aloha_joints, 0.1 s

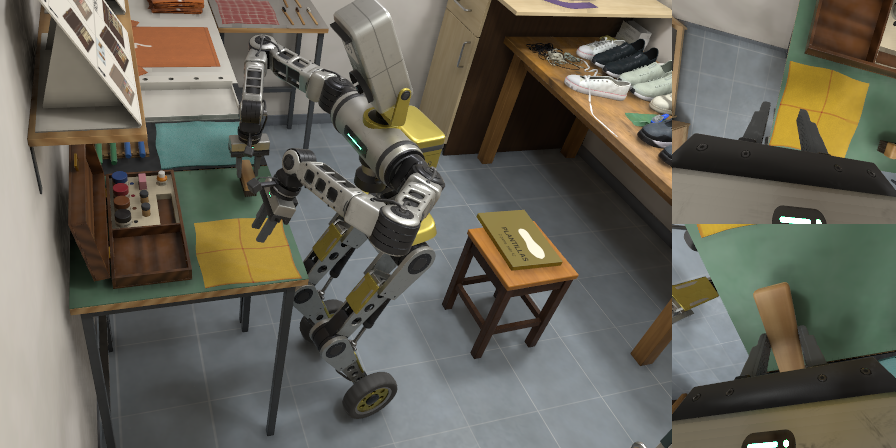R joints 99 71 -107 137 -94 82 -14, 302 -246 869, 0 0 -100, 98 -18 0, 39. L joints 112 43 -100 123 -94 79 71, 420 121 985, 37 -6 -93, -17 -99 0, 38. Torso joints 353. Base. Camera 885 1103 1965, -43 -63 -65, -88 46 14
[1.962, 0.751, -1.739, 2.149, -1.642, 1.372, 1.244, 0.35, 1.726, 1.233, -1.864, 2.382, -1.644, 1.435, -0.248, 0.36, 0.353, 0.000, 0.000, 0.000]

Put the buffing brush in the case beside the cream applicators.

[1.962, 0.751, -1.740, 2.149, -1.642, 1.372, 1.244, 0.35, 1.812, 1.229, -1.774, 2.367, -1.498, 1.533, -0.267, 0.30, 0.353, 0.000, 0.000, 0.000]
